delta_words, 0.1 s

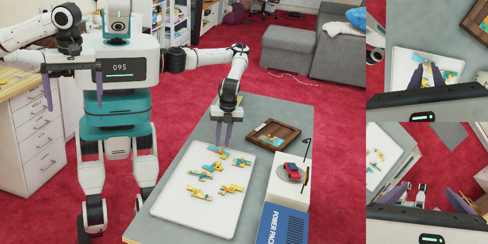R -286 478 898, 0 100 0, -96 0 -28, 128. L 218 772 1186, 0 100 0, 100 0 2, 28. Base. Camera 825, 4 50 87, 100 -7 0

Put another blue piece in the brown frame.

R right 0 L down 4 tipaway 0 B500500500
